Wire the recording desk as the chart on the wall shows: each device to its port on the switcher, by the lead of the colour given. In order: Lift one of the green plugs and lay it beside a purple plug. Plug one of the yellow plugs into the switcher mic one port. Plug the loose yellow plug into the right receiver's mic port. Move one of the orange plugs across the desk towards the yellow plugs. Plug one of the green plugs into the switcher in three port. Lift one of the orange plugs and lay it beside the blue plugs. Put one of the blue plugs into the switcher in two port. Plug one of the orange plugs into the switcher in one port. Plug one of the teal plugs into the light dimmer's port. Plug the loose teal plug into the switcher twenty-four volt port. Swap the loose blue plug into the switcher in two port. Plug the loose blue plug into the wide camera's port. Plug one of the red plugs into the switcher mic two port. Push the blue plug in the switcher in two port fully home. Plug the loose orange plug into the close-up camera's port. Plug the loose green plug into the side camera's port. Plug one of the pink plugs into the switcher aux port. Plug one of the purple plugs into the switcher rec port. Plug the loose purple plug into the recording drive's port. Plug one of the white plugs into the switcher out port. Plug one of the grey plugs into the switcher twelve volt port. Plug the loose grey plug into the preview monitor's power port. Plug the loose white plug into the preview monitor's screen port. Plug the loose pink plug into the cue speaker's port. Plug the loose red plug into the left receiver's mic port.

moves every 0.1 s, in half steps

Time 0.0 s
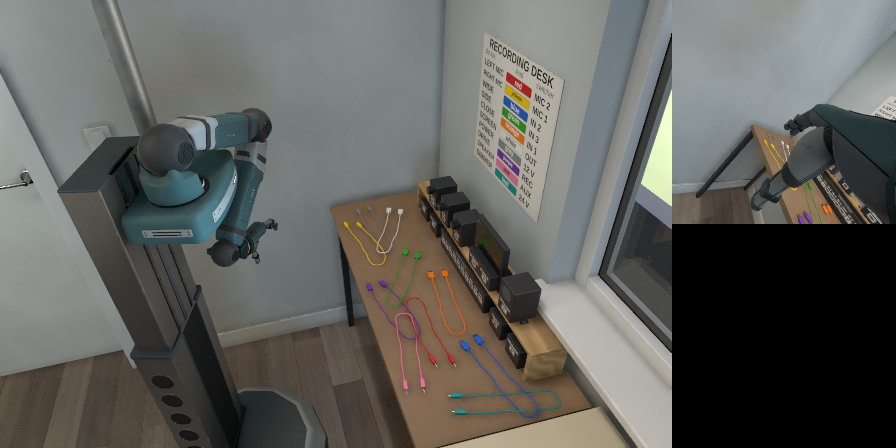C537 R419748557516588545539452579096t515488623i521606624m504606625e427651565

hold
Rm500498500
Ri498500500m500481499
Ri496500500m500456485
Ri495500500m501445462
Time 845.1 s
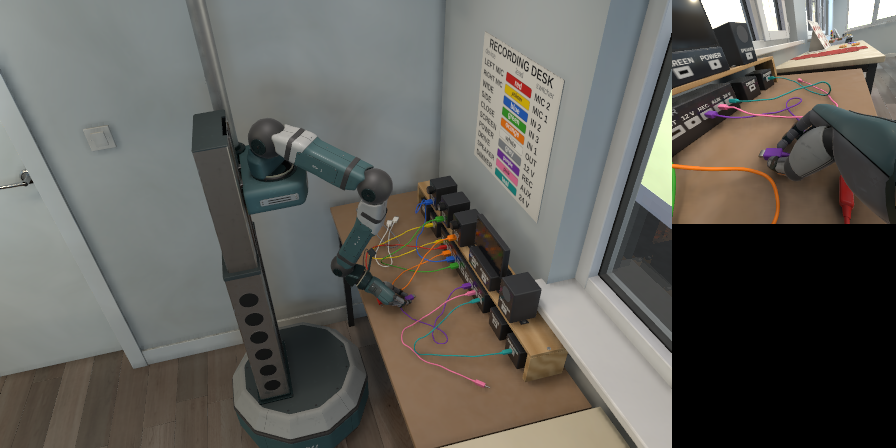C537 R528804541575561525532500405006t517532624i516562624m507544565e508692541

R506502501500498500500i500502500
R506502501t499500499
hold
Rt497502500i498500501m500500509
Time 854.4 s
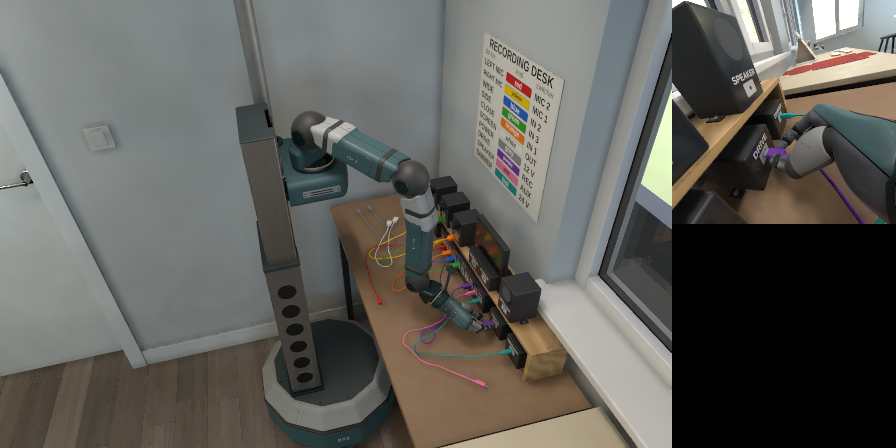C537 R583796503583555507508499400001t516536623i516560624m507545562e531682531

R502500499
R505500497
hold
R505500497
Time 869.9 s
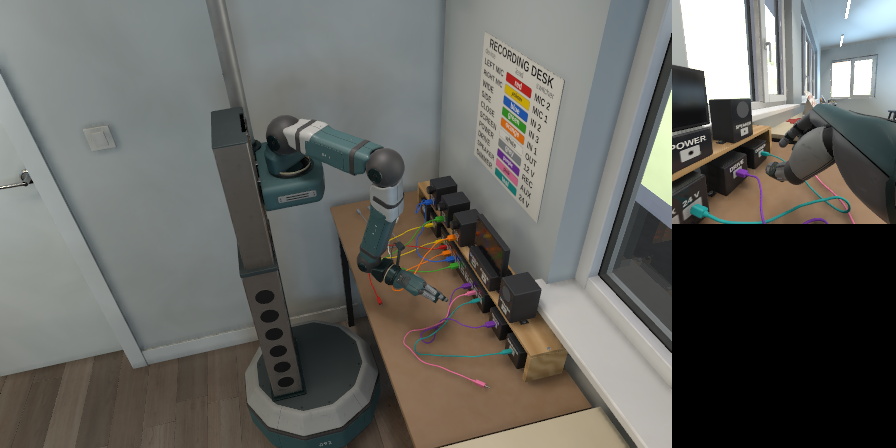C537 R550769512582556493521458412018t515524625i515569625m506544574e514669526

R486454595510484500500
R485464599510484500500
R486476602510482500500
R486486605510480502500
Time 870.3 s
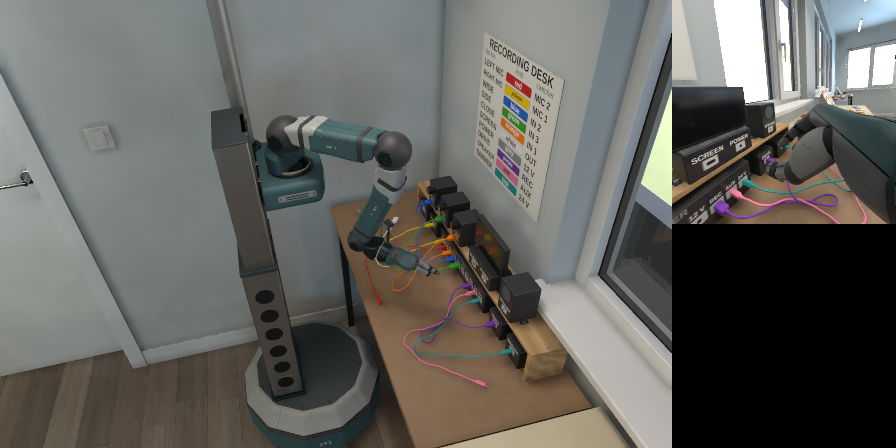C537 R547762533582557507532465412018t515524625i515569625m506544574e520662535

R485494607510478502500
R485498607511478505500
R486500605511476505500
R484500605509474504500
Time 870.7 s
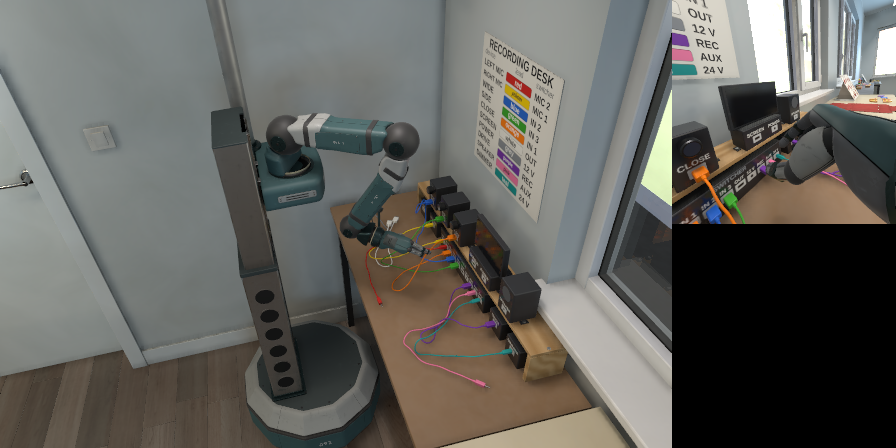C537 R543762555577559525548473416018t515524625i515569625m506544574e527663549

R484500605509474504500
R486500605509472504500
R486500605509470506500
R484500605509470506500
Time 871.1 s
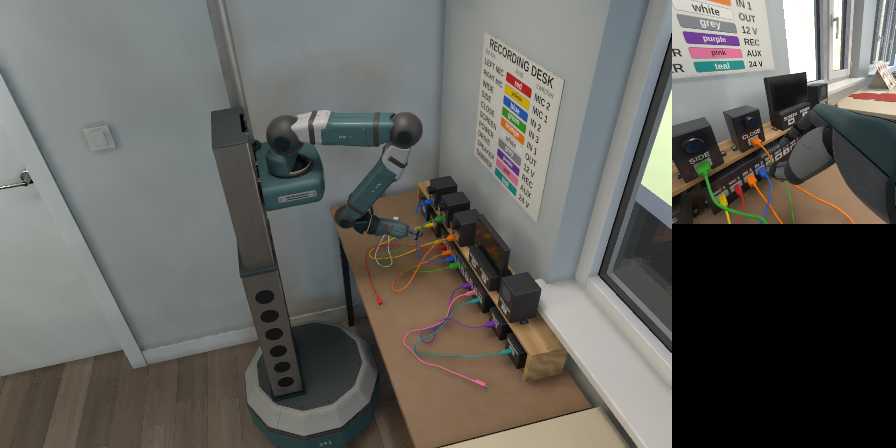C537 R539762577568560543565480426018t515524625i515569625m506544574e531664566

R484500605508470508500
R486502605508470508500
R486508605506468508500
R486514604506470508500
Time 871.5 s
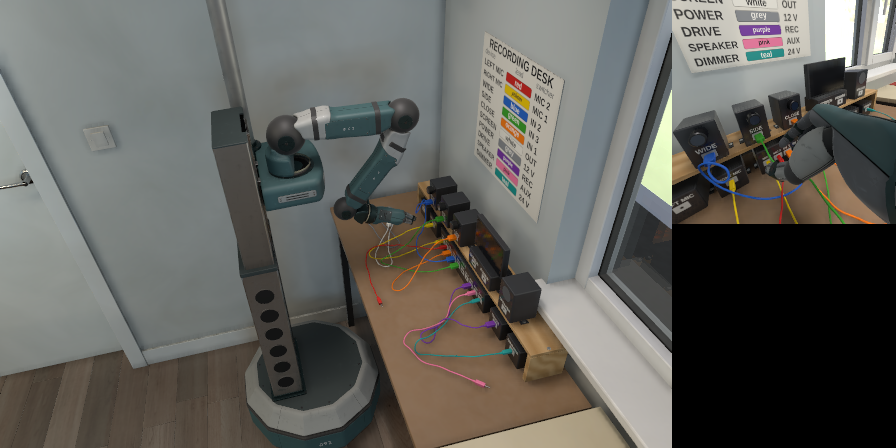C537 R535763600553560560580487442018t515524625i515569625m506544574e531663587

R485526599506470510500
R485538597504472509500
R487552591504474507500
R488562586504476507500
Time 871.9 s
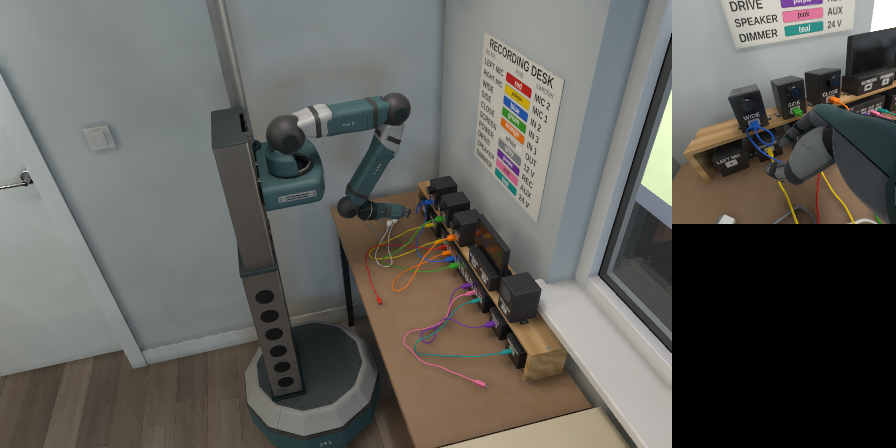C537 R532772619537561570591494458018t515524625i515569625m506544574e527666606

R488568577502478509500
R489572571500480508500
R490570559501484506500
R491566545501488504500
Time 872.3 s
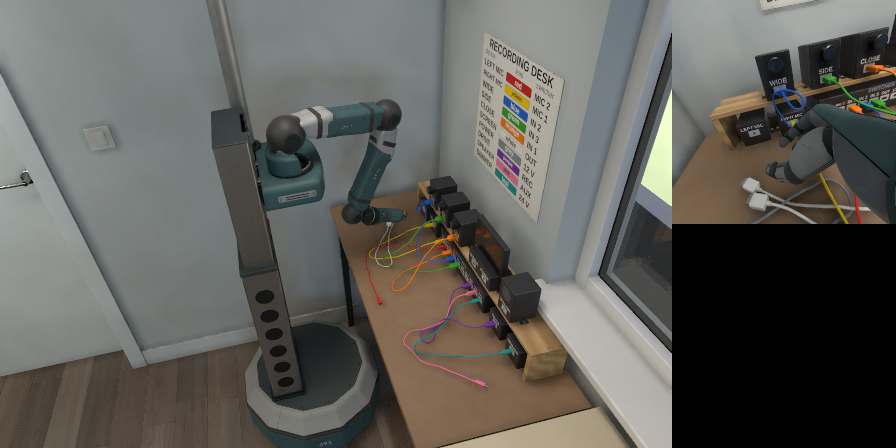C537 R529787634524561575595499470018t515524625i515569625m506544574e522676618

R495556523
R498542508
R500522500500500502500
hold
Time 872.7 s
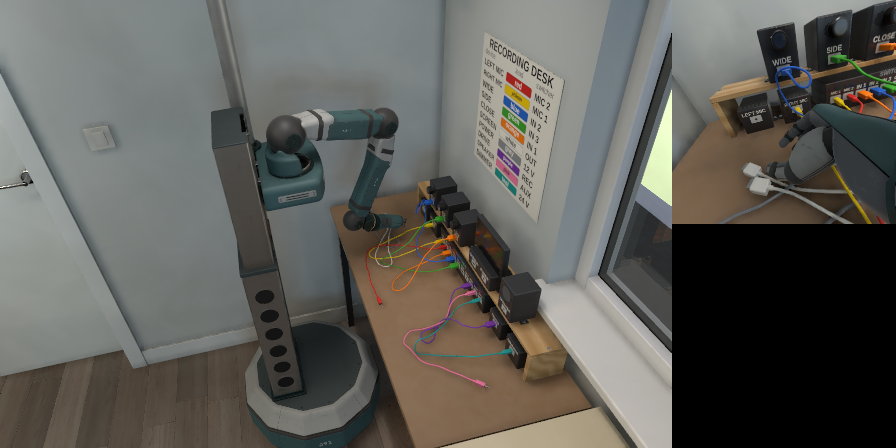C537 R529795636523561576596500471018t515524625i515569625m506544574e519684620

hold
hold
hold
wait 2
R503504515498496500500
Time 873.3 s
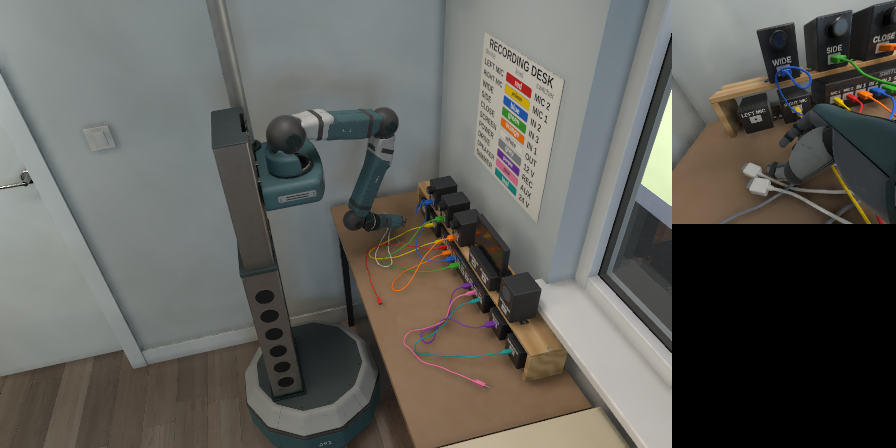C537 R529795636522562575596500472018t515524625i515569625m506544574e519684620

R505510530496492501500
R505512538496490501500
R505512538496490501500
R505512538496490501500
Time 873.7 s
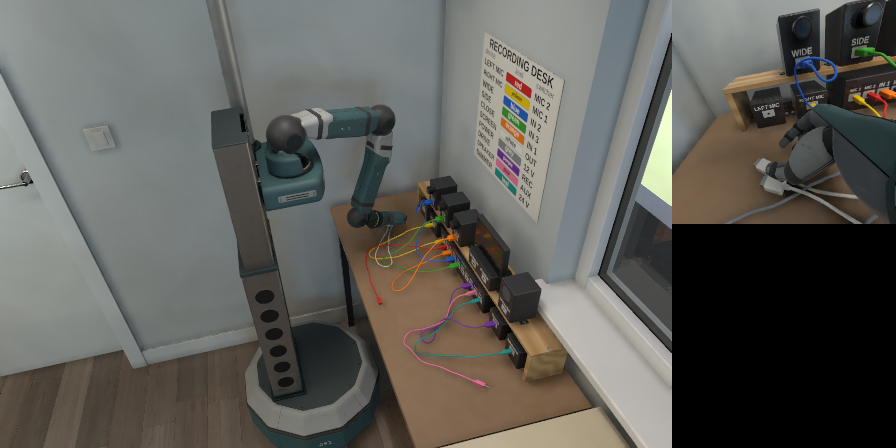C537 R530798644516564575598500479018t515524625i515569625m506544574e517683623

R506512536496490501500
R506512536496490501500
R506512534496492501500
R503514523498494501500
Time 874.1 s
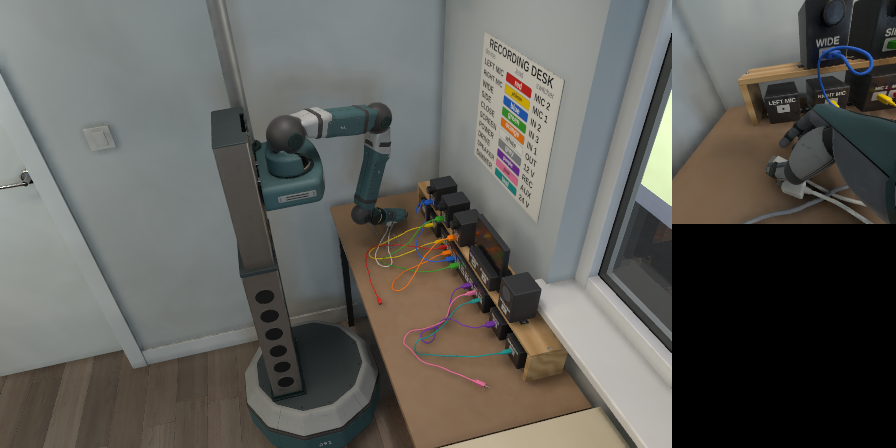C537 R531800651511566574599500485018t515524625i515569625m506544574e515682627

R500516508
R500516500
R499516498
R497510493
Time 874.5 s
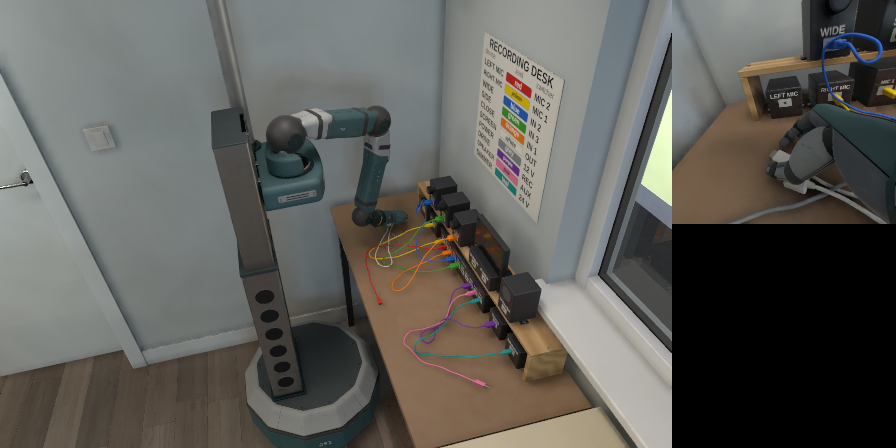C537 R531803651511566574599500485017t516524625i515569625m506544574e514685627

R494504488500502500500
R493504484
R493504484t498499500i500501500
hold
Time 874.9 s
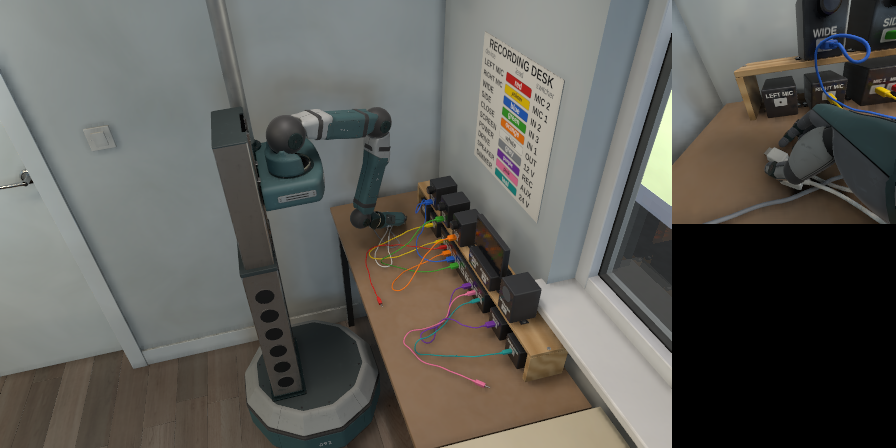C537 R530804649512566574599500484017t517524625i516569625m506544574e514686626

hold
Rt497505500i499496500
Rt498505500
Rt498506500
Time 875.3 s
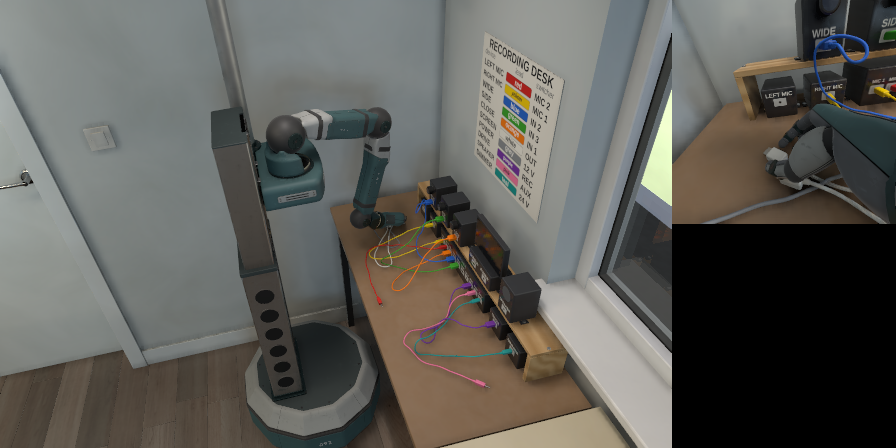C537 R530803649512566574599500484014t517527625i515568626m506544574e514686626

R499504498t499506500i500494500
Rt499505500
Rt498506500i500494500
R499504498500500502500t498506499i500492499
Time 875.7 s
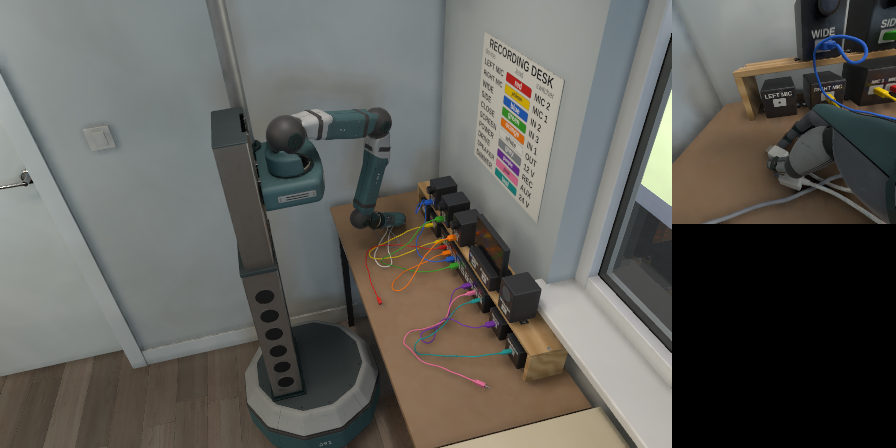C537 R530803649512566574599499484009t517531625i516566626m506544574e514686626

Rt499505498i500493498
Rt499511496i501487496m500500497
Rt501518493i503481493
Rt501519493i503481493m500500497
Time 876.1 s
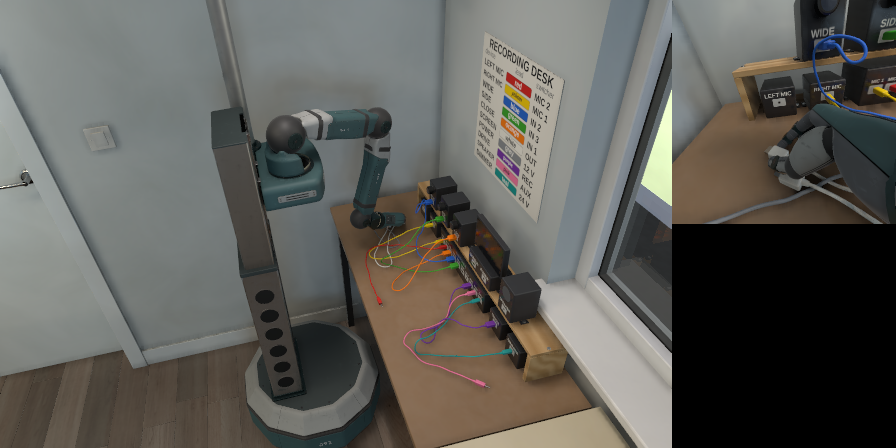C537 R530804649512566574599500484005t517534624i516564626m506544572e514686626

Rt501518494i503480493m500500497
Ri502481493m500500497
Rm500500497
hold
Rm500500497
hold
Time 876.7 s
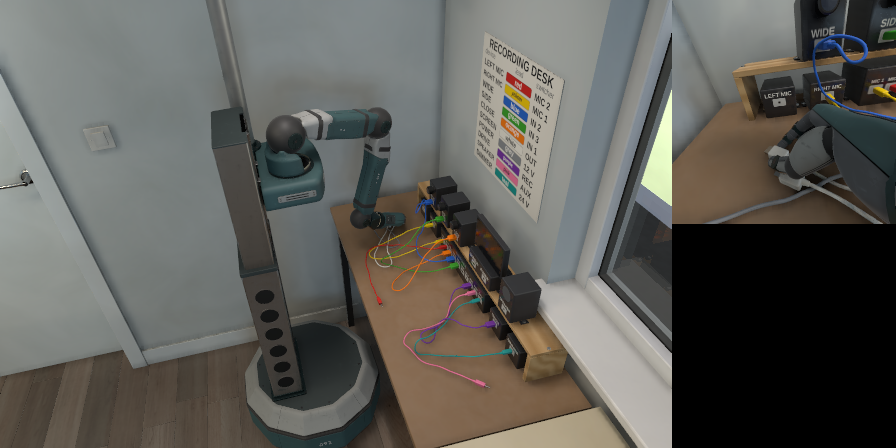C537 R530804649512566574599500484005t516534624i516563626m507544567e514686626

Rt501513496i502485496
Rt500505499i500495499m500500501
Rt500499500i500501500m500500502
R498504500t500497500i500503500
Rt500496500i500505500
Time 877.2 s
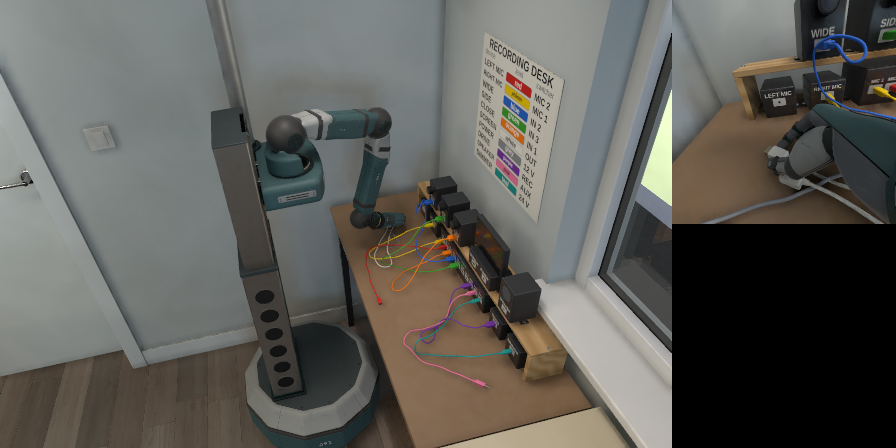C537 R530804649512566574599500484008t517531625i516564626m507544567e514686626

hold
Rt499497500i499505500
Ri499505500
Ri499506501
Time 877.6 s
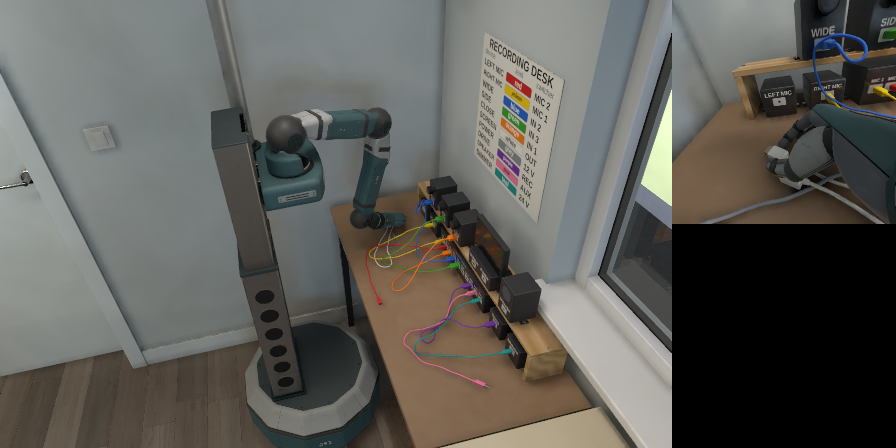C537 R530804649512566574599500484012t517529624i516567625m507544568e514686626

Rt498498500
Rt498498500i499505501
R499502496t498498500i499505501
R497500493
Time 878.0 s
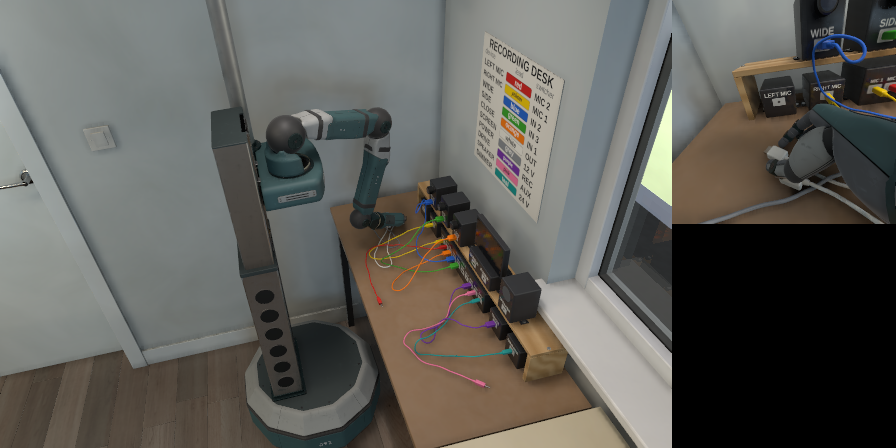C537 R530804648512567574599500484014t517527624i516569626m507544568e514686626

Ri499505500
R499502498500500500500
Rt498504500i499495500m500500507
Ri499495500
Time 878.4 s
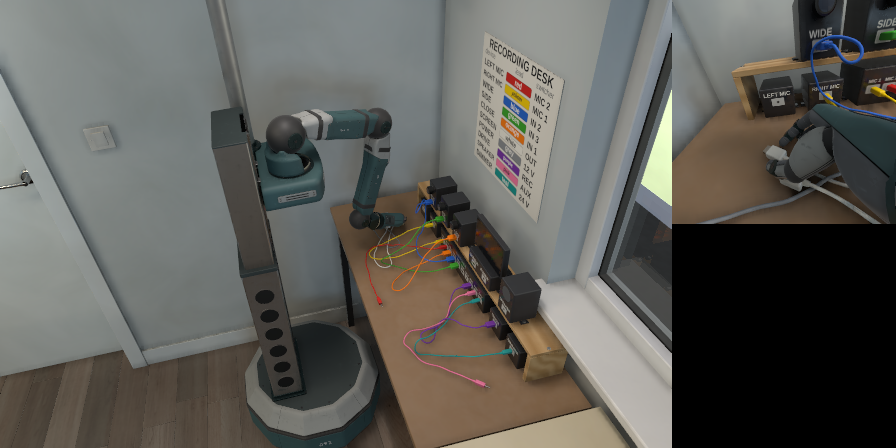C537 R530803648513566574599499483014t516528624i515571626m507544571e515686626

Rt499504500i500494500
Rt499504500i500492499
Rt499504500i500492499
Rt499504500i500493500
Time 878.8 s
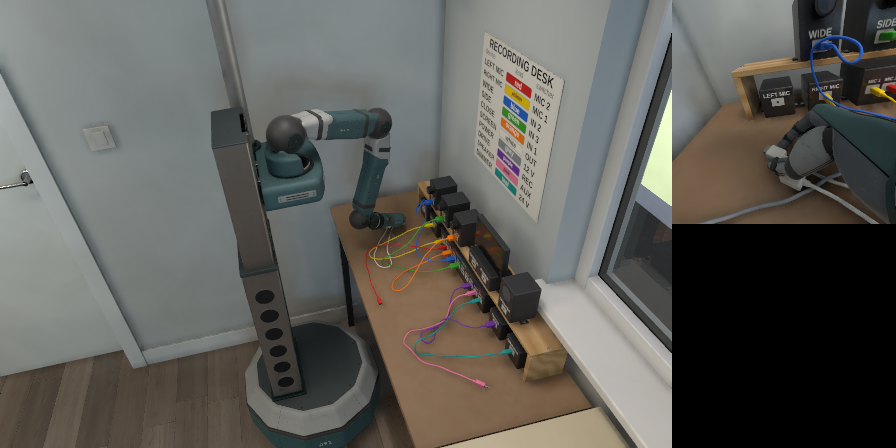C537 R530803648513566574599499483008t516531625i515565626m507544575e515686626

Rt499503499i500496499
Rt500510497i502490497m500500497
Rt501517494i503484494
Rt501518494i503483494m500500497
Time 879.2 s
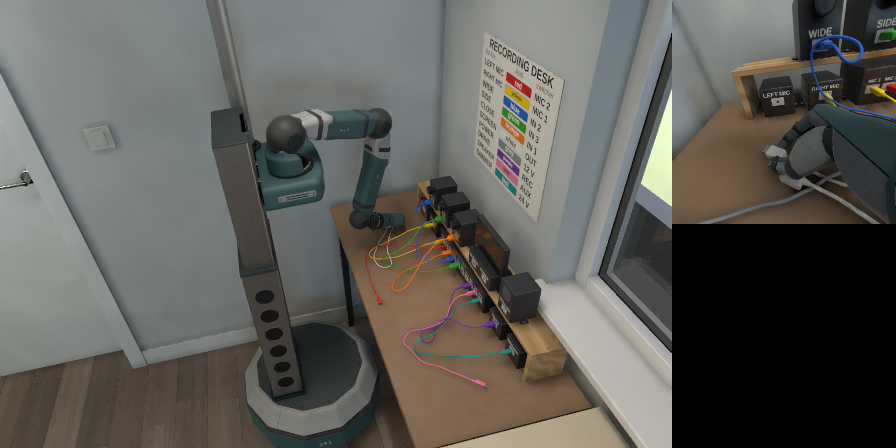C537 R529804648513567574599500483006t517533624i516563625m507544572e515686626

Rt500519494i502482494m500500497
Rt500518494m500500497
Rm500500497
Rm500500497
R500502498
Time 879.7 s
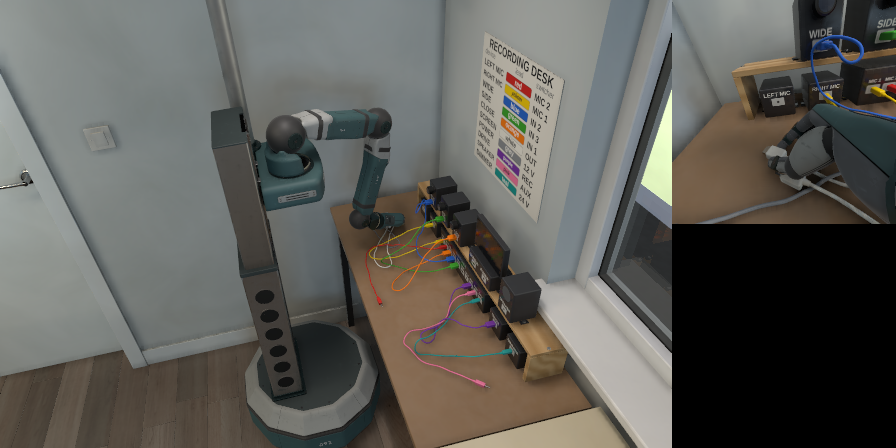C537 R529803648513566574599500484006t516533624i515562625m507544567e515686626

Rm500500497
hold
R500498500m500500497
R497478503500498502500
R494456509499498504500t501516495i503485495m500501498
R489444520497494505500t501510497i502490497
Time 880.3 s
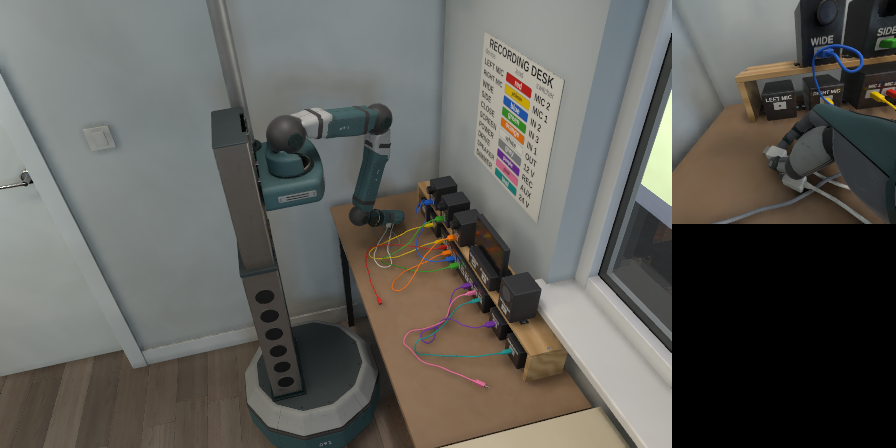C537 R529799649511567573599501484006t515533624i515563625m507545564e515681627

R487442530496492507500t501509497i501491497
R485440536496492509500t501508498i501492498
R485440536495492511500t501510497i501490497
R486438534495492511500t502512496i502488496
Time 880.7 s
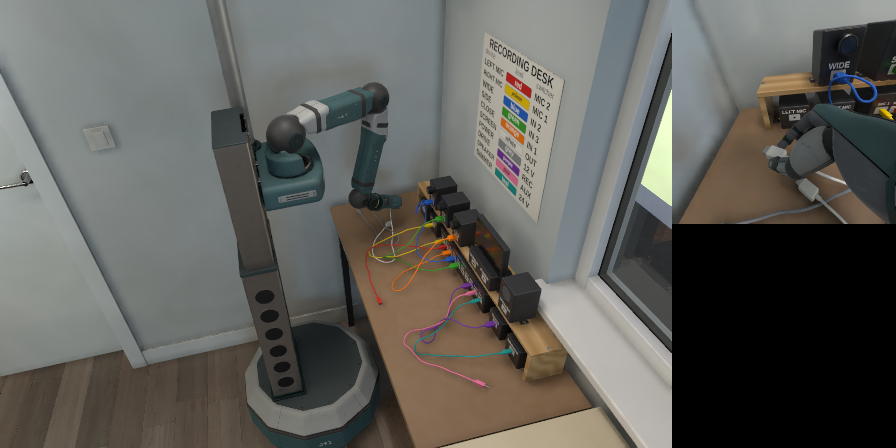C537 R526787655503570571599507489007t515533624i515563626m507545563e513665632

R485436529496494509500t502514496i502486496
R488432526496494509500t501508498i501492498
R489430522496496509500t501509498i501491498
R490426518496496509500t501507498
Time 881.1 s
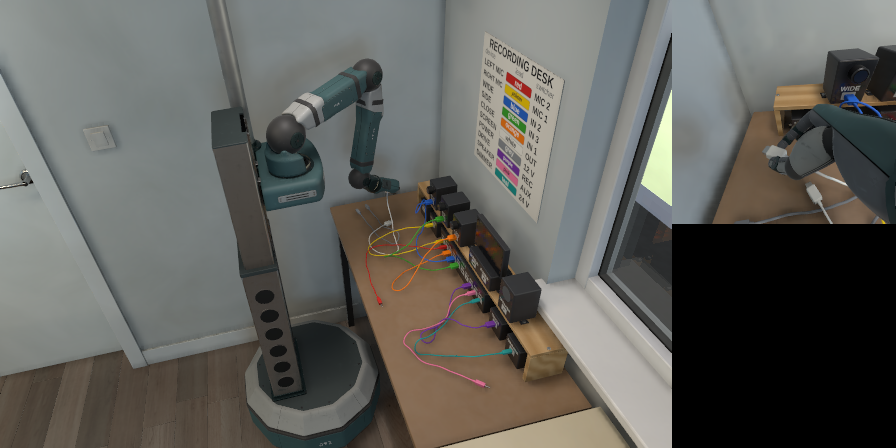C537 R523772660496572569599513493007t515533624i515564626m507545563e508646634

R491426512494498509500
R493426511494498507500t501509498
R494426509496500507500t502511497i502489497
R494426507496500507500t501508498i501491498
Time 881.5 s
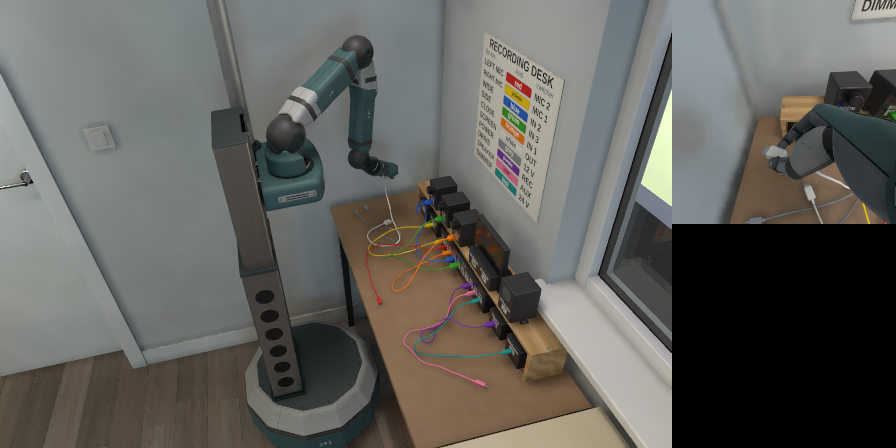C537 R521757662491574566598518493007t515533624i515563626m507545563e501627630

R494424507494500507500
R496424507494500507500i501491497
R494424507494500507500
R494426507494500507500
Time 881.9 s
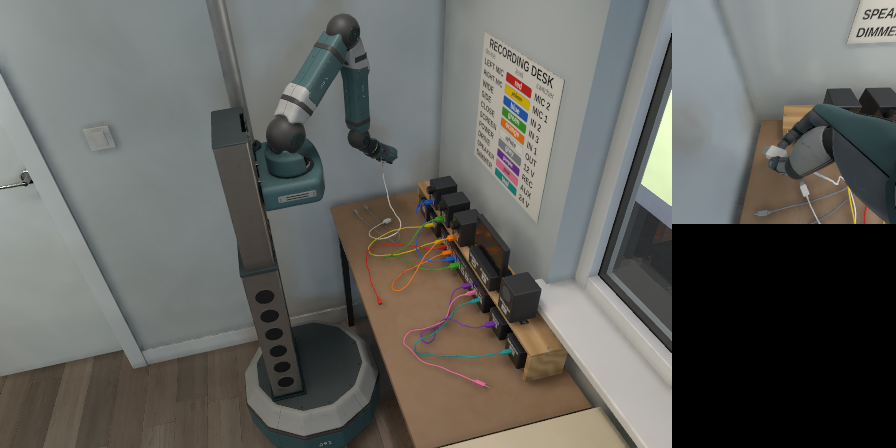C537 R520741663487576564597523493007t515533624i515563626m507545563e492609622

R494424507496500507500t502509497
R494426507494500507500t501508498
R494426507494500507500t502510497i502489497
R496424507494500507500t502512496i502488496
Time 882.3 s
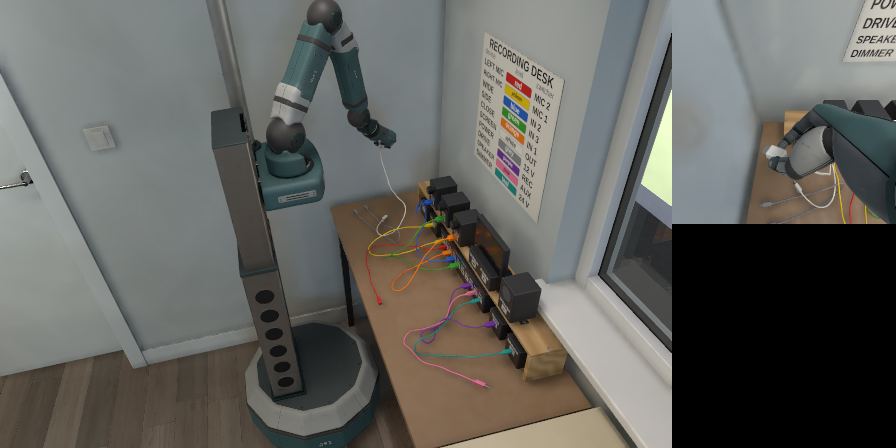C537 R519725664483577561596528492007t516533624i515563625m507545563e480595611

R495426505494500507500t502510497i502489497
R495438505497500505500t501508498i501491498
R497454505497500503500
R499476504t501507498
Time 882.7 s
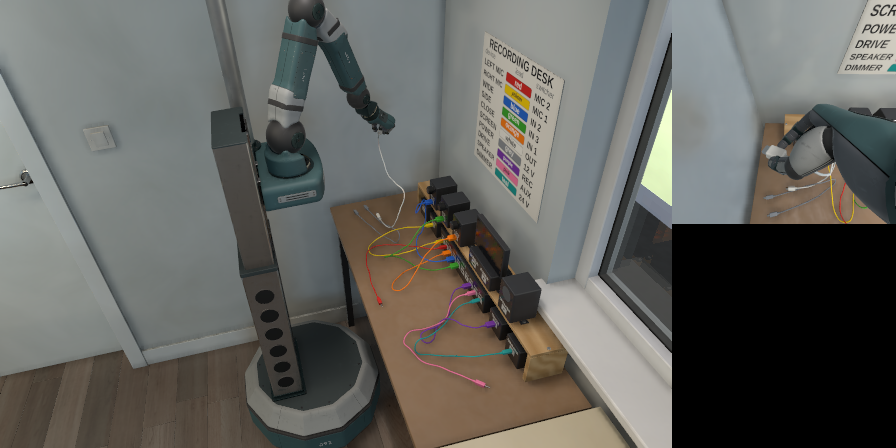C537 R518712665480578559594531491007t516533624i515564626m507545563e470588602

hold
hold
hold
hold
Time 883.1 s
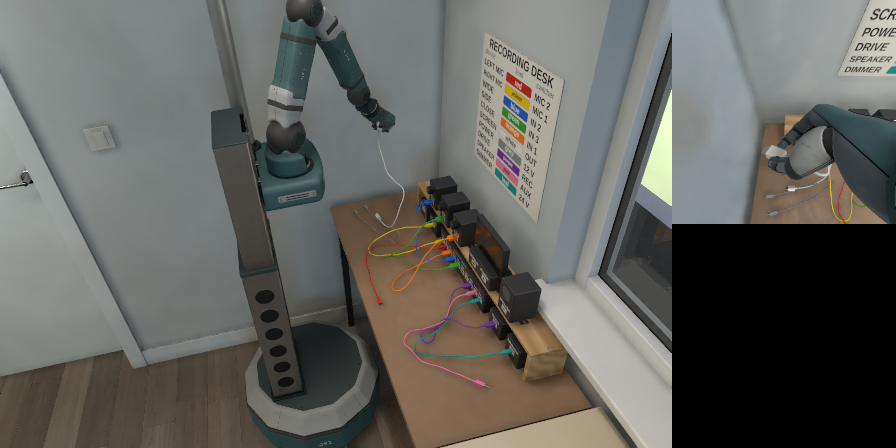C537 R518711665479578559594532491007t516533624i515563626m507545563e469588601

hold
hold
hold
hold
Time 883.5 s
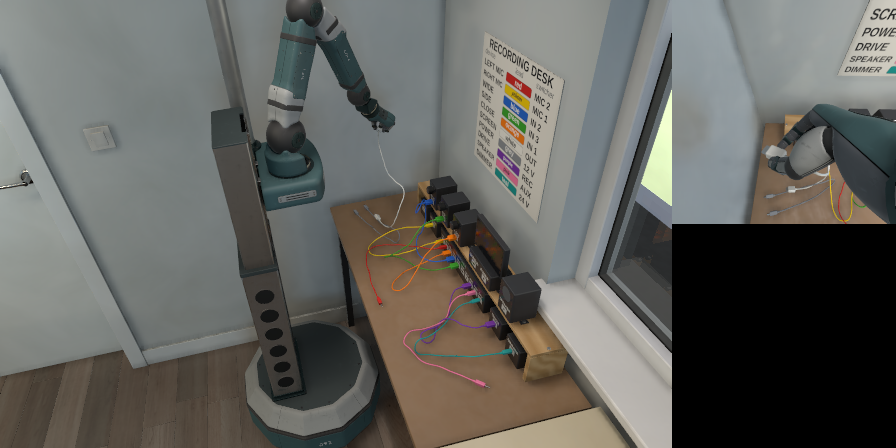C537 R518711665479578559594532491007t516533624i515563626m507545563e469588601

hold
hold
hold
hold
